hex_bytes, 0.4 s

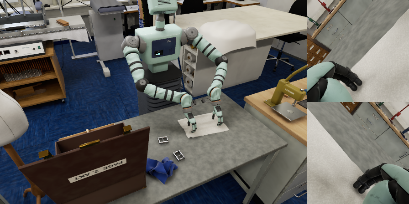R 235 922 921, 0 100 -1, 32 -1 -95, 49, tips 12 6 104, 18 67 105, 3 67 105. L 413 922 982, 1 100 -1, -31 1 95, 53, tips 12 -3 104, 18 -68 105, 4 -68 105. Base. Camera 935, -1 61 80, 100 2 0

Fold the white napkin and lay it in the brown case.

800800800800800800E078048C27E08007747F08007867F18008008008008008009998037C87FC800800800800800800800800800
